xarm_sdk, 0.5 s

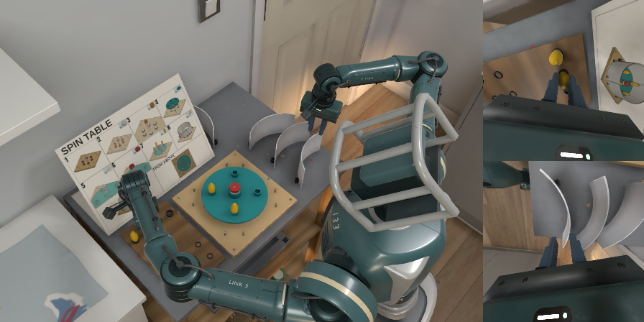R 337 -316 152, 0 0 -100, 99 14 0, 24. L 604 186 41, 0 0 -100, 76 -65 0, 18. Base. Camera 12 646 1282, 31 -52 -80, -84 -54 2
right.set_servo_cartesian([337.0, -316.1, 152.0, 180.0, 0.0, 98.0])
right.set_gripper_position(182)
left.set_servo_cartesian([603.7, 185.6, 41.5, -179.9, -0.1, 49.3])
left.set_gripper_position(142)
base.move(0.0, 0.0, 0.0)

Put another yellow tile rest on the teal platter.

left.set_servo_cartesian([597.7, 173.0, 115.1, -179.9, -0.1, 49.3])
left.set_gripper_position(2)
base.move(-0.2, 0.2, 0.0)
